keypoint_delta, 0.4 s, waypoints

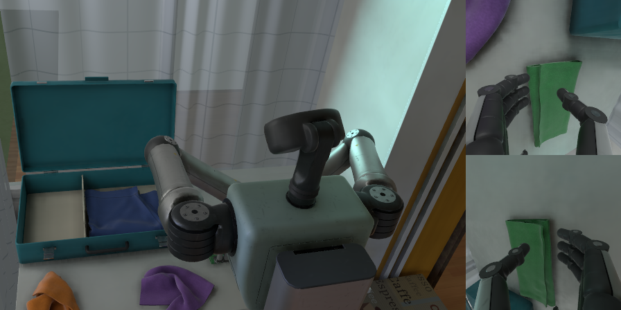R 326 1248 1195, -2 90 43, 25 42 -87, 45, tips 0 -32 145, 23 31 147, 0 31 147, -23 31 147. L 123 1252 1156, -10 92 38, -18 -39 90, 45, tips 0 32 145, 23 -31 147, 0 -31 146, -23 -31 147. Base. Camera 1320, 8 59 80, 99 -13 0

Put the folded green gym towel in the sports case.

R499425518533528470518506428t500492500i500507500m500508500r500508500 L483428535548537451494501411t500508500i500492500m500493500r500493500 B500500500
